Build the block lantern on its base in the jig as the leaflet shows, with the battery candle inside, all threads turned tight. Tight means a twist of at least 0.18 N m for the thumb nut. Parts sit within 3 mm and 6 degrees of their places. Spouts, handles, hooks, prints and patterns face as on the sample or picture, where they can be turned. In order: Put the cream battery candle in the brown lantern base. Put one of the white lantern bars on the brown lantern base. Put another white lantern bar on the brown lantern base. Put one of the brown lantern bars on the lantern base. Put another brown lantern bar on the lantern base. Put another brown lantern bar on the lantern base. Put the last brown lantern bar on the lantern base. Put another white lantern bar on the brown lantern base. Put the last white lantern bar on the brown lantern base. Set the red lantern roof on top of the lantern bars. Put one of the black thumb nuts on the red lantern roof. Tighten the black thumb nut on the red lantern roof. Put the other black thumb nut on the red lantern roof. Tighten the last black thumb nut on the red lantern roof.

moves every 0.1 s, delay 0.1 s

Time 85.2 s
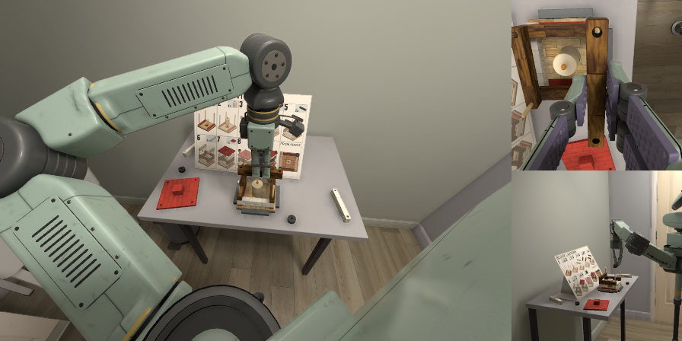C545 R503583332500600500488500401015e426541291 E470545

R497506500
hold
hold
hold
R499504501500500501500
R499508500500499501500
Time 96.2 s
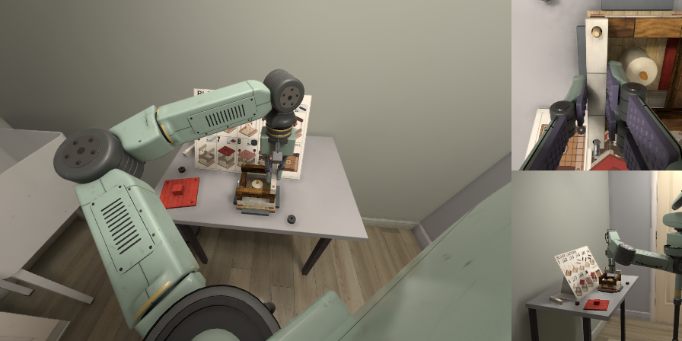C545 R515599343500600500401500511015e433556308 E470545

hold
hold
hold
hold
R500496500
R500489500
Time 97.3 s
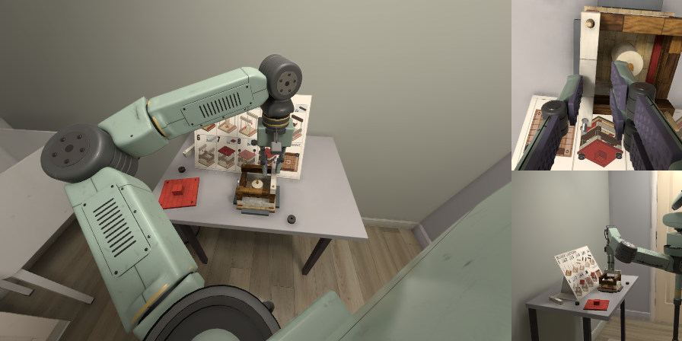C545 R511592344500600501400500499025e432552305 E470545

R449494523500456500500
R449496523500456500500
R451499522500456500500
R449502523499455500500
R449503524500455500500
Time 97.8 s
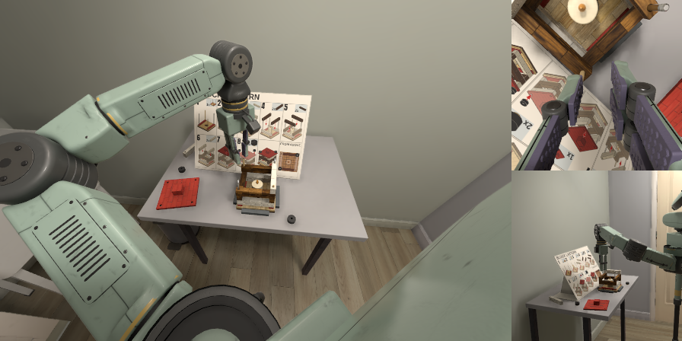C545 R486589355501600501428501431025e423548293 E470545

R448504524500455500500
R448505524500454500500
R449507524500455499500
R449508525500455499500
R449509527500454499500
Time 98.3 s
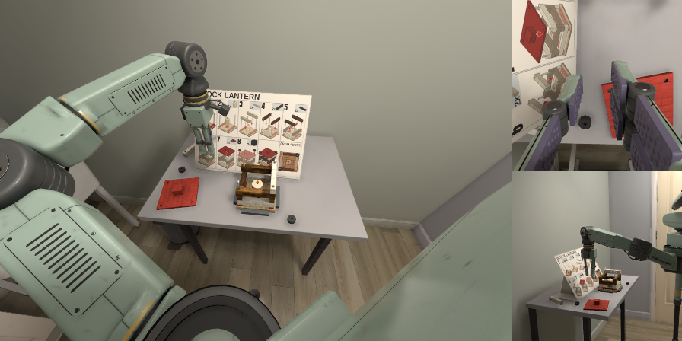C545 R457591369502600500508500400025e420547287 E470545

R450510529500454498500
R451513531500455497500
R453515534500456496500
R459519540499460498500
R472523544499471500500
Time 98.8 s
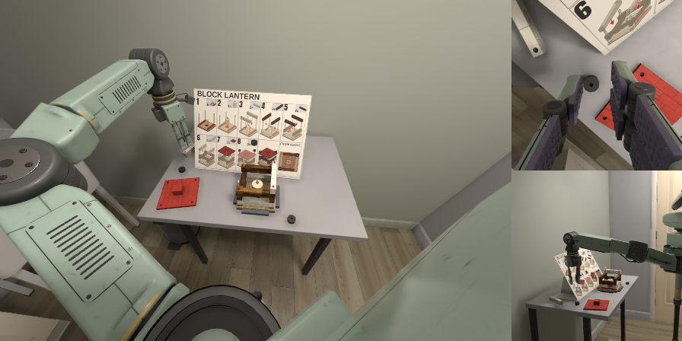C545 R433597383507600502573496432025e422550293 E470545

R488525545499482503500
R500526541499493506500
R507523531499500506500
R507520519499502505500
R504514509
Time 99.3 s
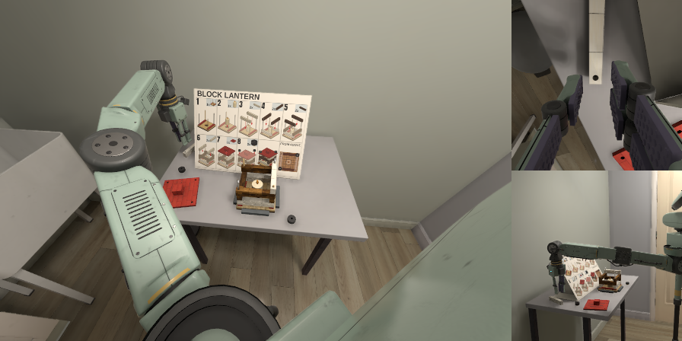C545 R427608402502600500590498456025e438559313 E470545

R502507504
hold
hold
hold
hold
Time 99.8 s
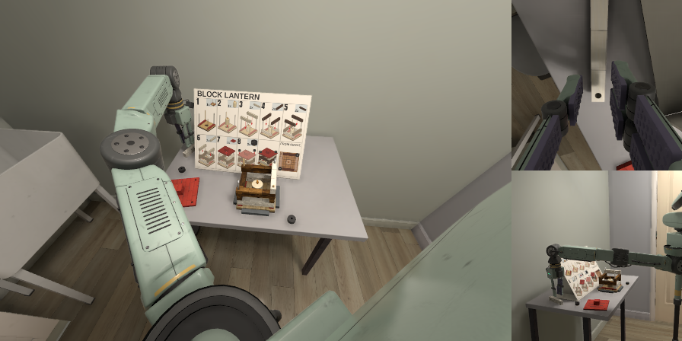C545 R428612405500600500589500455025e441561316 E470545

R500505500
R501511500
R501518500
R501522501
R501520501
R500514500
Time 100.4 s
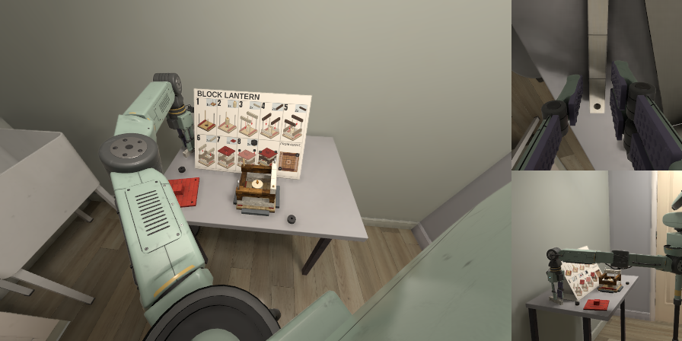C545 R428619405500600500589500455025e439564316 E470545

R500507500
R500503500
hold
hold
R500500499500501500485
hold
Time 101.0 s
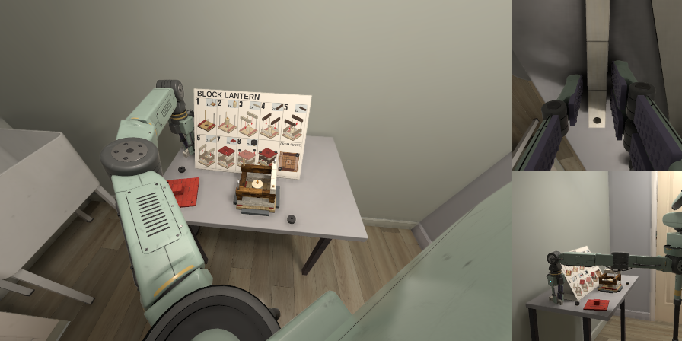C545 R428623405500600500589500455025e439566315 E470545

hold
hold
hold
hold
R500500500500500500494
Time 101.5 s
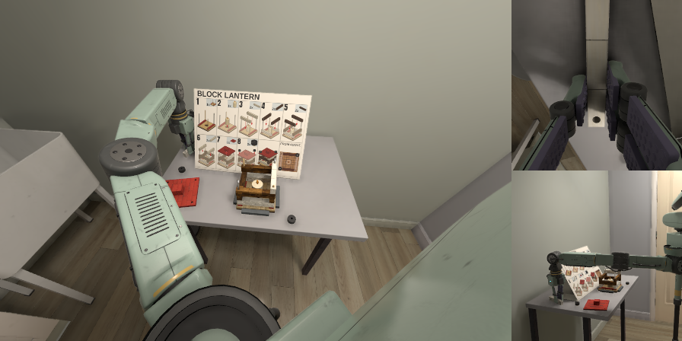C545 R428623405500600500589500454015e438565315 E470545

hold
R500499500
R500493500
R499486498
R497479488500499500500
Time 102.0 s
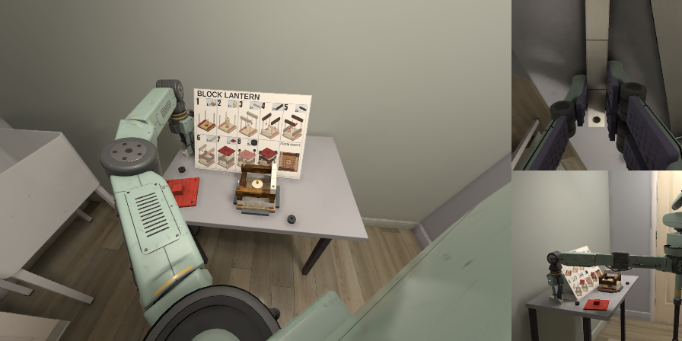C545 R428621405500600500589500454015e439564315 E470545

R493476474
R488473458500497499500
R486474446500495499500
R486475439499494499500e463472440
R490477438499494499500
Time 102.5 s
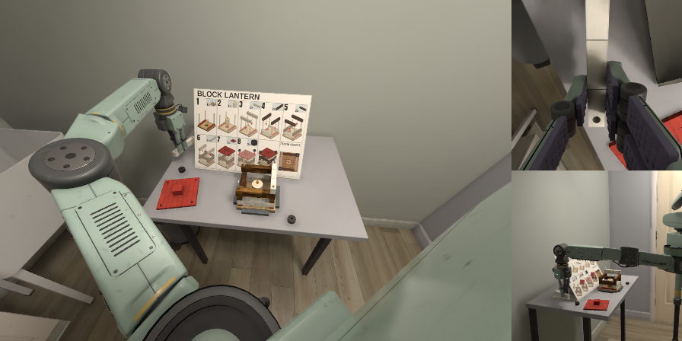C545 R424610389499600501591501458015e425555299 E470545

R502478440499493499500e477480444
R515477442499493499500e480490448
R532476449499493499500e488490459
R545478458498493499500e492497473
R555481468498493499500e498495487
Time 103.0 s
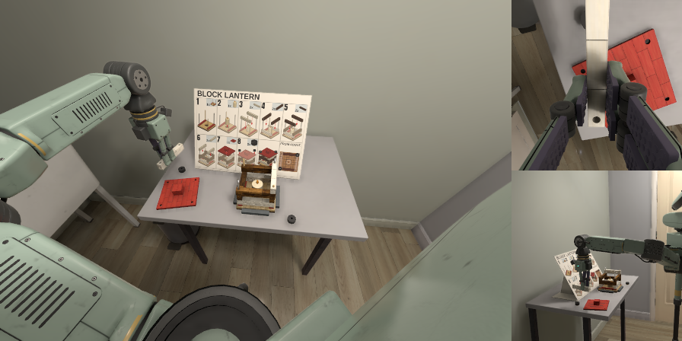C545 R428598360500600501595501469015e413546271 E470545

R559483476499493499500e503490496
R562485481499493499500e504495507
R566485483499493499500e506497515
R566487486499494499500e510493519
R564488487500494499500e511497525
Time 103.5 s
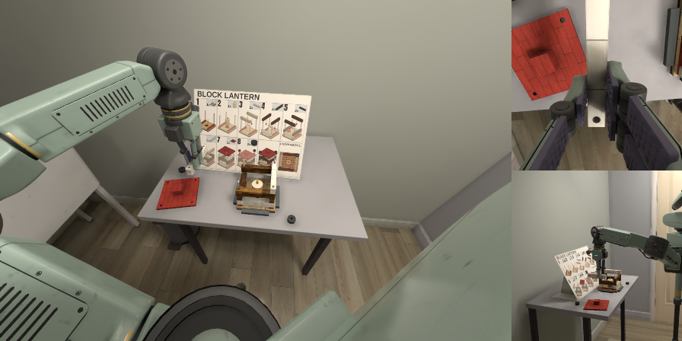C545 R458589347500600500598500481015e414543270 E470545

R562489487500495499500e512498527
R554492488500496499500e514495524
R539497492e510500521
R526501495e505510519
R511503498e501511512
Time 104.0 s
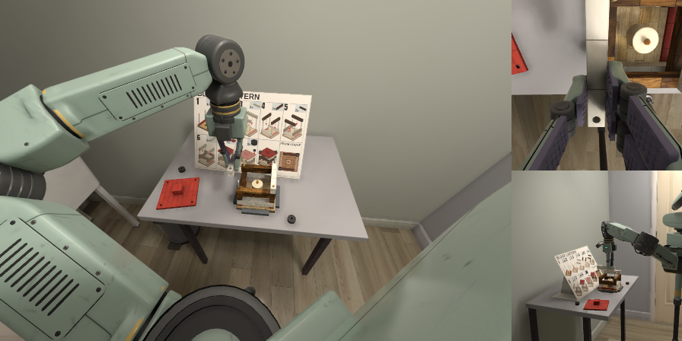C545 R486585341500600500599500488015e420540281 E470545

Re500506505
hold
hold
R500504500499499500500
R500509500
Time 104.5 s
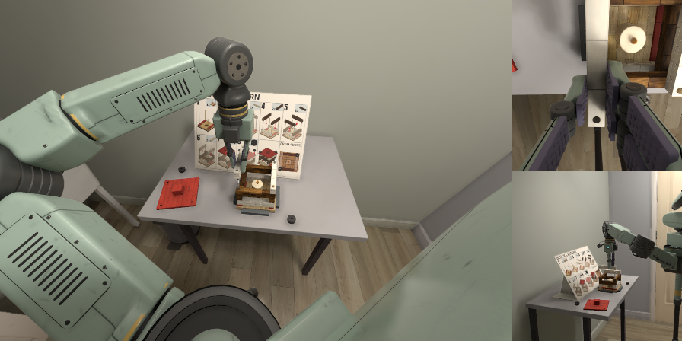C545 R489585341501600500599499488015e420543284 E470545

R500514500
R500516500
R500512500
R501507500
R500503500
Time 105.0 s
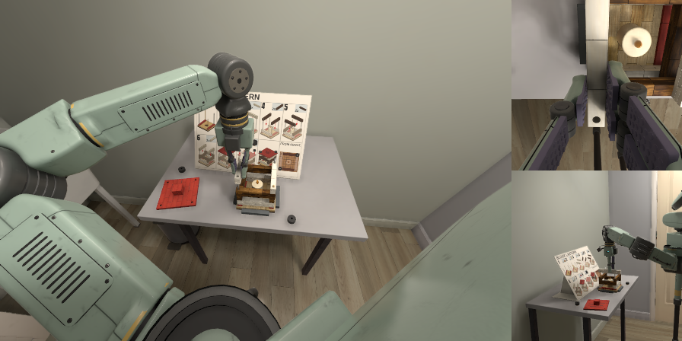C545 R489592341501600499599499489015e419545285 E470545

R498503500
R498505500
R500508500
R501512500500500501500
R501514500
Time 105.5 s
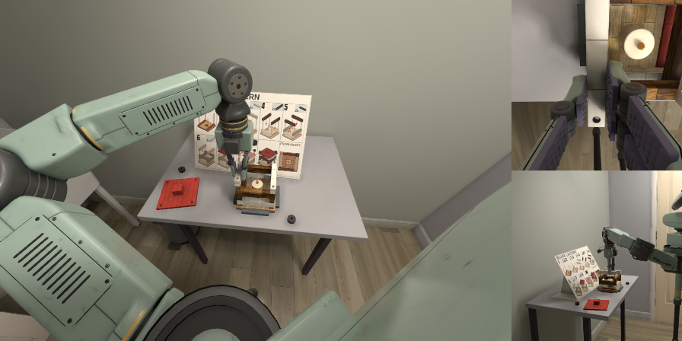C545 R489594341501600499599499490015e419546285 E470545

R500512500
R500509500
R500505500
hold
hold
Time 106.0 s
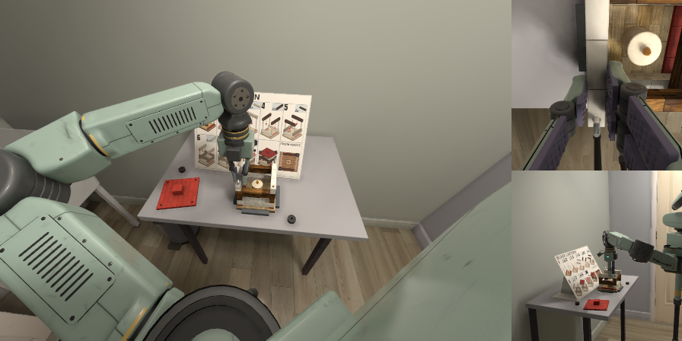C545 R489599341500600500599500490015e418548285 E470545

R500501500500500500530
hold
hold
hold
hold
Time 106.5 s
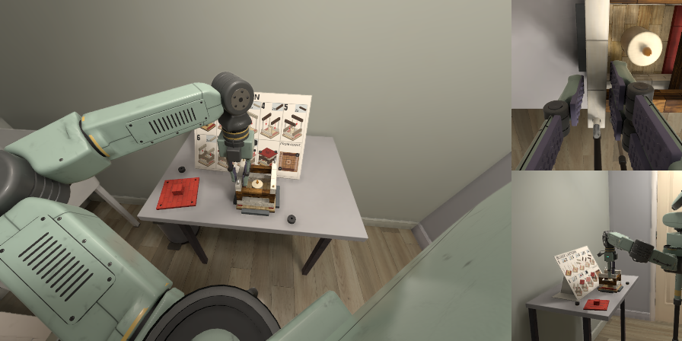C545 R489600340500600500599500490027e418548285 E470545

hold
hold
hold
R500497500
R500491500
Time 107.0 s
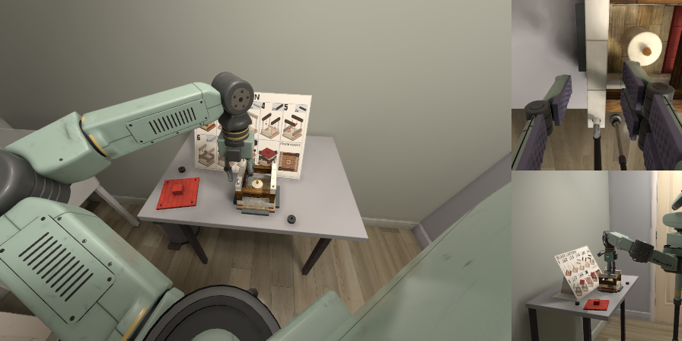C545 R489599340500600500599500490045e418548285 E470545

R498483500
R494475501
R482476502500499500500
R466484505500497500500
R453497506500495500500
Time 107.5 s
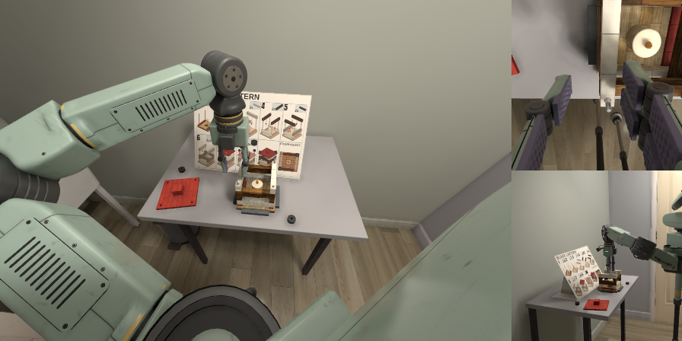C545 R482589342500600500600500491045e417545281 E470545

R444507507500493500500
R441514507500493500500e483519475
R441518507500493500500
R443522508500492501500
R443524508500492501500
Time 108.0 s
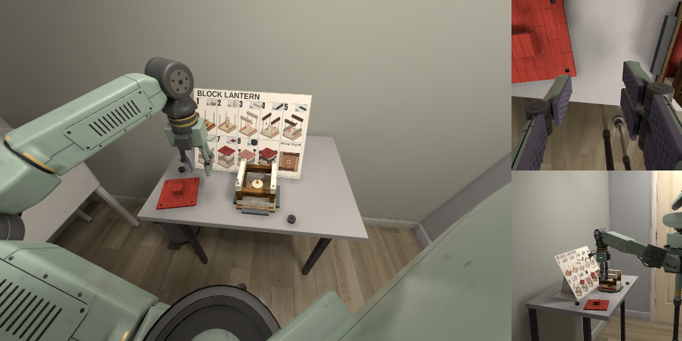C545 R456595345501600500600499502045e410552270 E470545

R448526507500493501500
R455528505501495501500
R468526504501497501500
R482521503
R494512502
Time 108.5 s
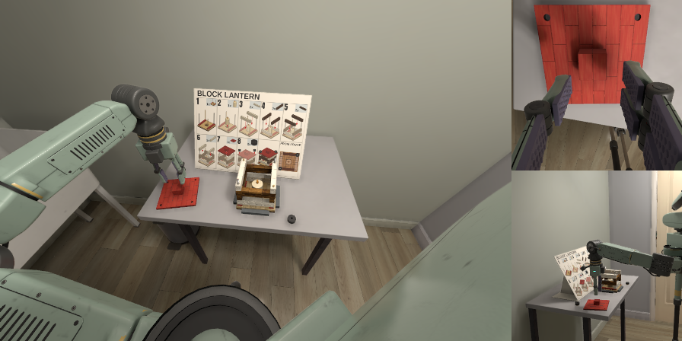C545 R433608347501600500599499512045e406561263 E470545

hold
R500501499
hold
R500500500500499500500
hold
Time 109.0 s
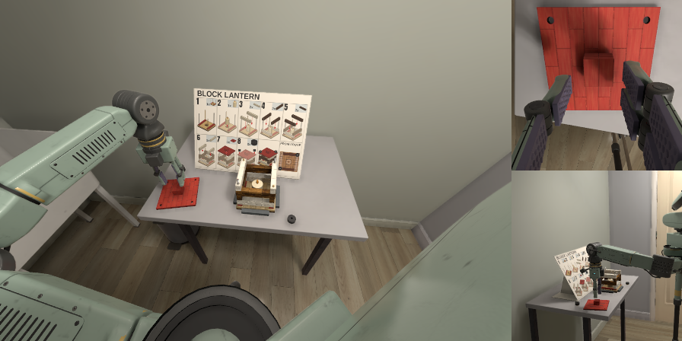C545 R432610348500600500599500512045e405562262 E470545

hold
R501506500
R501513500
R501520500
R501522501500501500500
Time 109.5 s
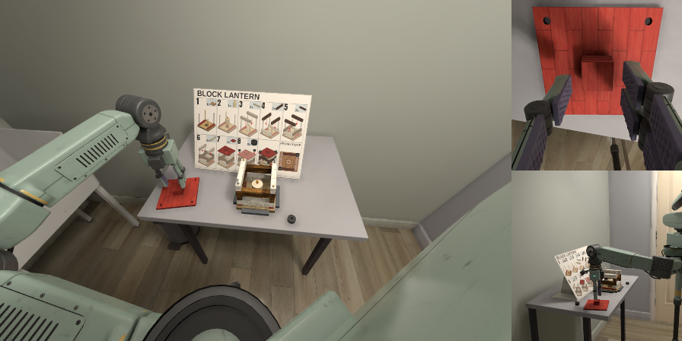C545 R433614348500600500599500512045e405563262 E470545

R501520500
R500516500
R500508500
hold
R500500500
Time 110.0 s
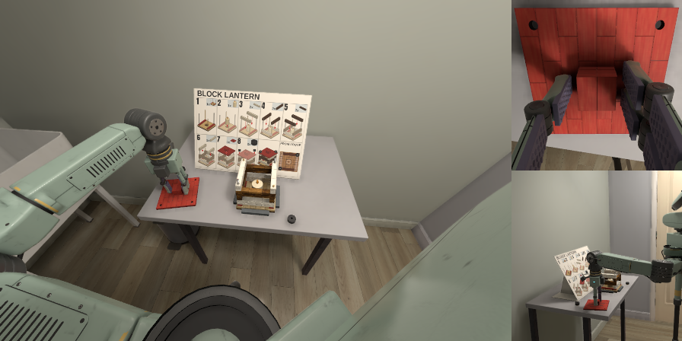C545 R433621348500600500599500512045e405567262 E470545

hold
R500500500500500500480
R500500500
hold
hold
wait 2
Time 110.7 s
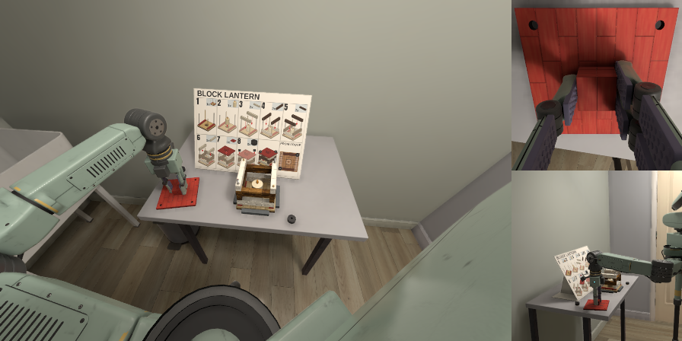C545 R433621348500600500599500512032e404567262 E470545

hold
R500500500500500500491
R500499500
R500494500
R500487500
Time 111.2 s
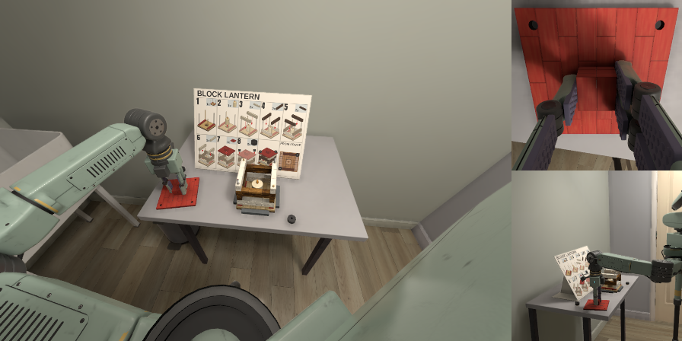C545 R433621348500600500599500512031e405567262 E470545

R500474500
R503462500500501500500
R512452500500508500500
R523450499500517500500
R534454499499528500500e511470512
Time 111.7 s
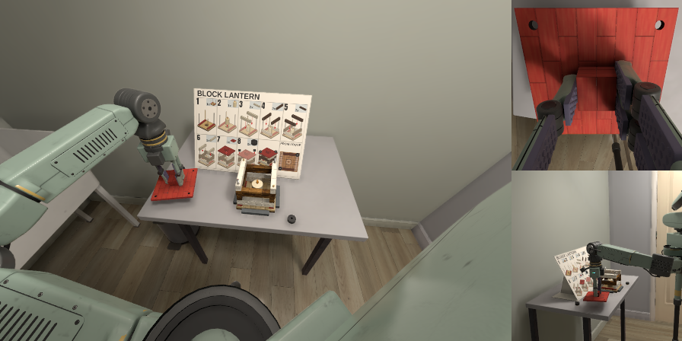C545 R436604348500600500600500504031e407557264 E470545

R541464498499536500500e511475515
R546473498500540500500e510486519
R548478498500542499500
R551482498500542499500
R552485498499541499500
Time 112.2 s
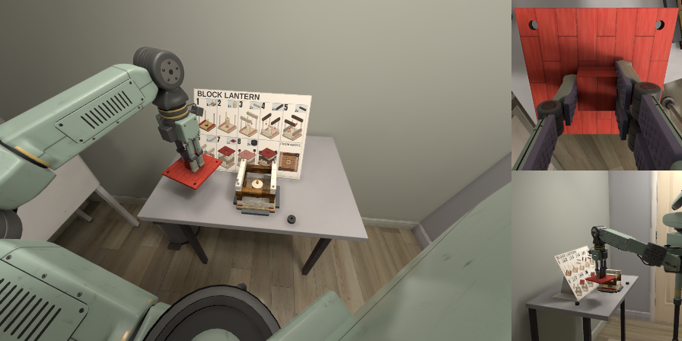C545 R456589347500600500585500447031e411550272 E470545

R553487498500541500500
R553488498500542500500
R552491497500542499500e520487526
R552493498500540499500e522487526
R550497498500532499500
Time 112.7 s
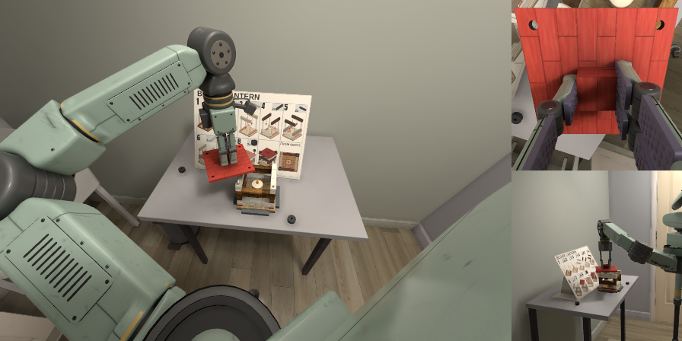C545 R483582346500600500526500403031e420548287 E470545

R546502498500525499500
R531508498500513499500
R515510499500505499500
R505507500
hold
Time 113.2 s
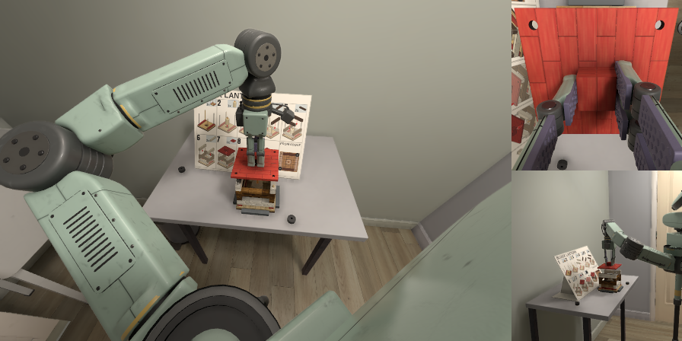C545 R502584345500600500489500401031e428547299 E470545

R500500500
hold
hold
R500503500500499501500
R500508500
R500514500
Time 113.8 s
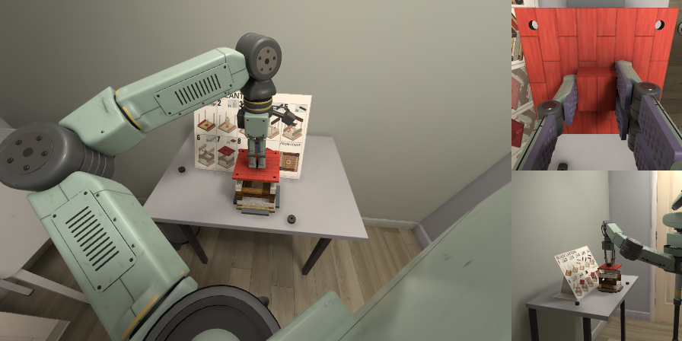C545 R502585345500600499489499401031e428547299 E470545

R499516500
R500512499
R500506499
R501503500
R501502501
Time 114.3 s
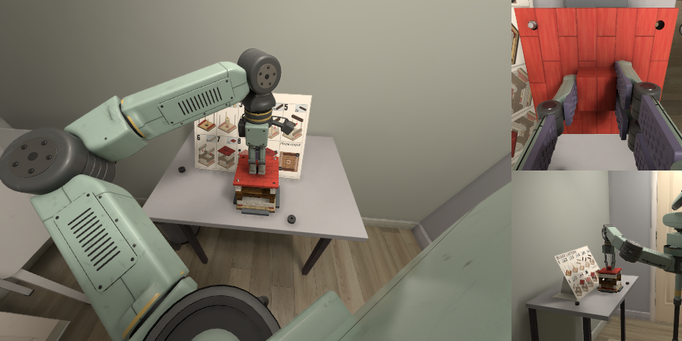C545 R502591345500600500490500401031e427550299 E470545

R500502501
R498502501
R499502500
R500502500
hold
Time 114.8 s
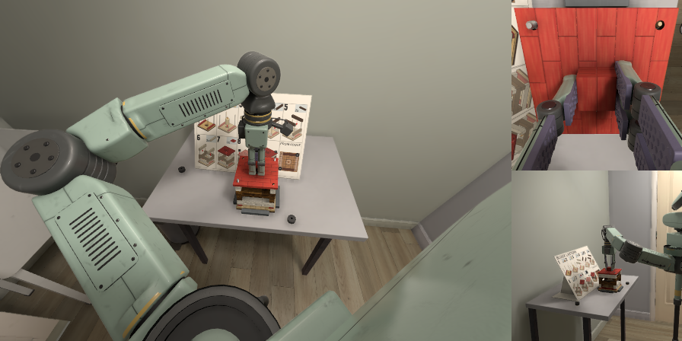C545 R502592345500600499489500401031e427551299 E470545

hold
R500501499500500500510
hold
R500501500
hold
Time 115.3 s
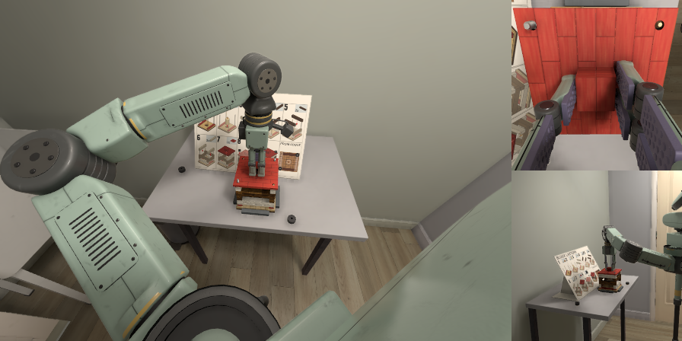C545 R502592345500600500489500401037e427551299 E470545

R500499500
R500494500
R500488500
R498483501
R493483503
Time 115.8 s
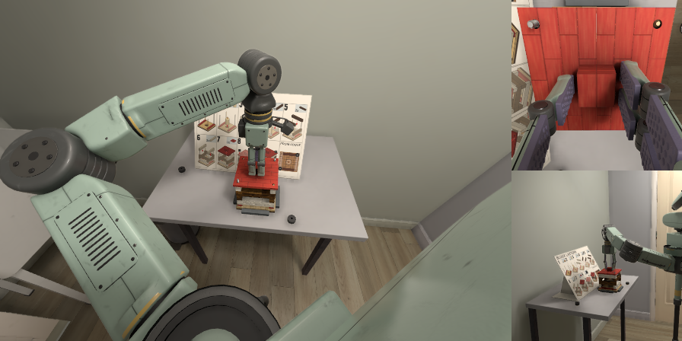C545 R502590345500600500489500401041e427550299 E470545

R481490508500495500500
R468498513500487500500
R458506517500475500500
R454509519500465500500
R453511519500459500500
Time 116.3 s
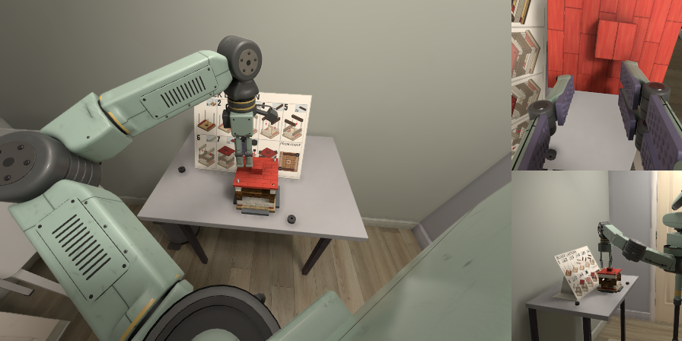C545 R490586350500600500508500400041e424548294 E470545

R453512518500458500500
R454513518501458501500
R453514519501457501500
R455514518500457500500
R454515518500457500500
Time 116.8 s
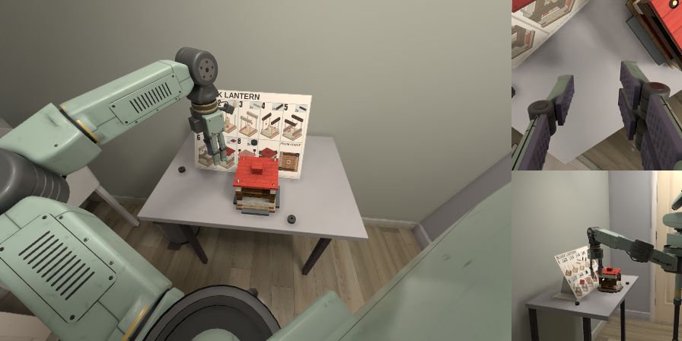C545 R466593359500600500573500432041e418548285 E470545

R454516519500457501500
R456516518501458501500
R457518518501458501500
R456520517500459501500
R459522517500466500500
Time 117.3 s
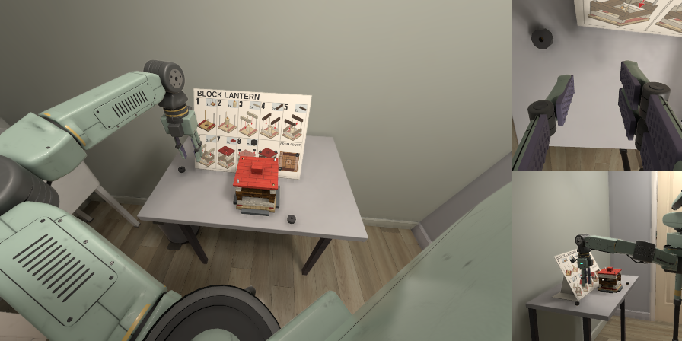C545 R443601369500600500600500503041e417549283 E470545

R464523515501475500500
R476521510501487501500
R488516505501495501500
R497509502
hold
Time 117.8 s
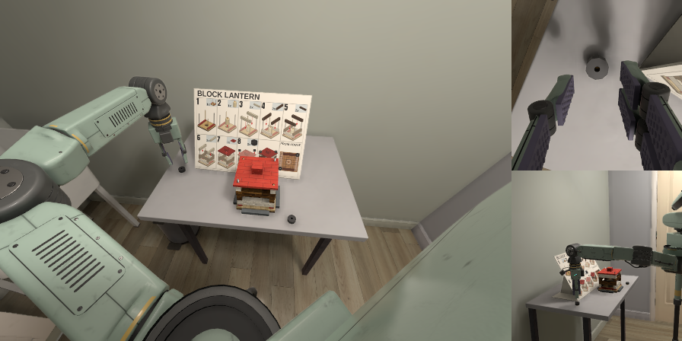C545 R427612375500600500591500541041e416554285 E470545

R501500500500501500500
hold
R501500500500501500496
R501505500
R501512500
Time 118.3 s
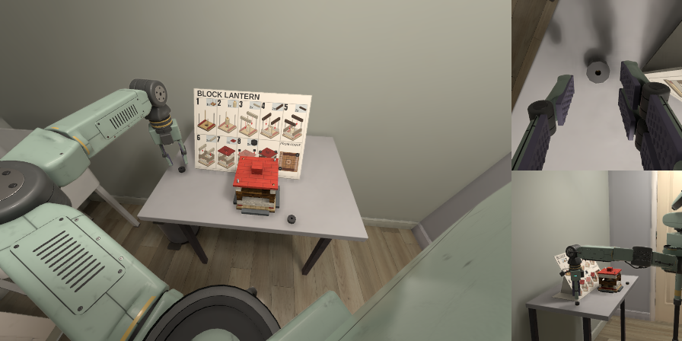C545 R427613375500600500592500540040e416555285 E470545

R501519500
R501523500
R500520500
R500515500
R500508500
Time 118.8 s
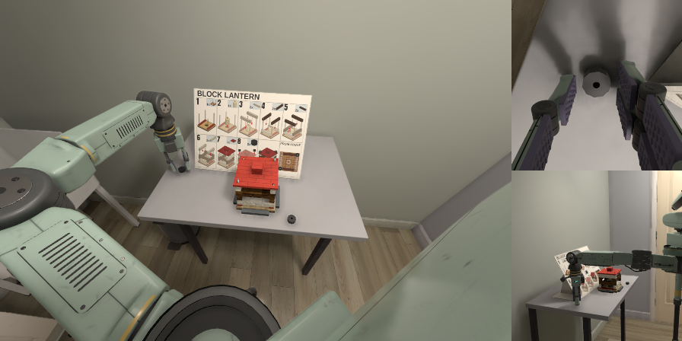C545 R427621375500600500592500540037e415558285 E470545

hold
R500500500
hold
R500500500499500500482
hold
hold
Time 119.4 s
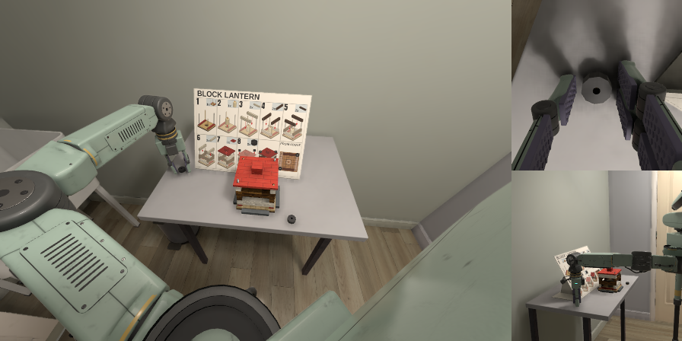C545 R427624375500600500592500540034e415559286 E470545

hold
hold
hold
hold
R500500500500500500492
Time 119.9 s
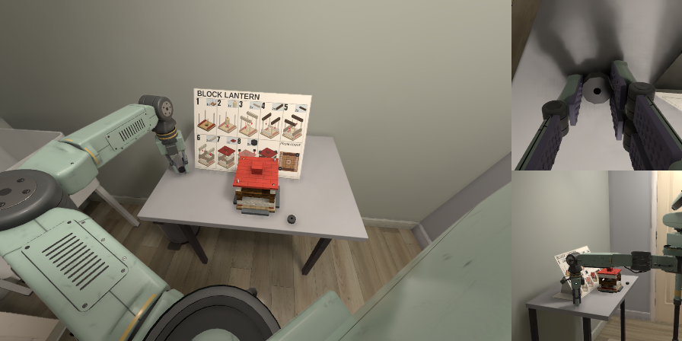C545 R427624375500600499592500540024e415559286 E470545

R500499500
R500494500
R502488499
R509481494500498500500
R518476487500494500500
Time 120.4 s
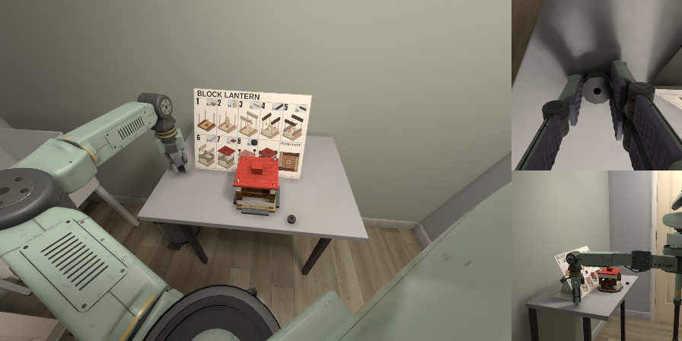C545 R428621375500600500592500540024e415558286 E470545

R529471479500484500500
R539469474500474500500e500477483
R543469471499468500500e499485486
R546470469499465500500e498493489
R546471469499464499500e499493491
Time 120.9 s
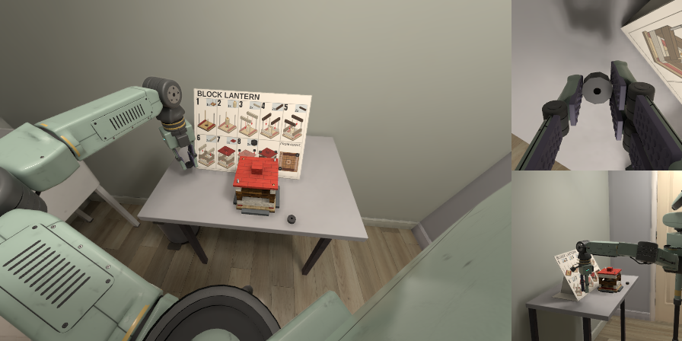C545 R443607364499600500574500567024e415549278 E470545

R546472468499464499500e501492494
R547472468499464500500e503488496
R547474468499464500500e505489500
R549474468499463499500e507486501
R548477468499465499500e508487503
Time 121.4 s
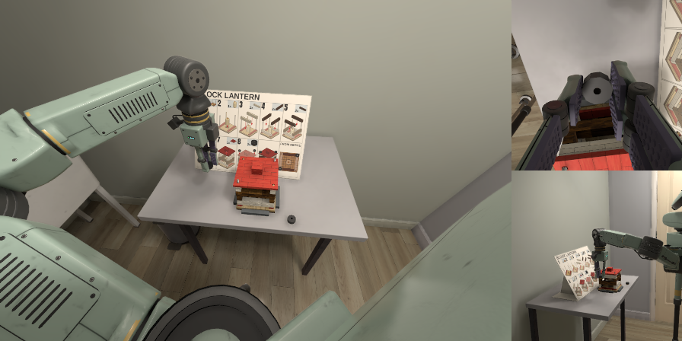C545 R467593348499600500520500598024e415544275 E470545

R544483471499473499500e507492507
R538490474499481500500e507492506
R525499483499490500500
R515505490
R506505496
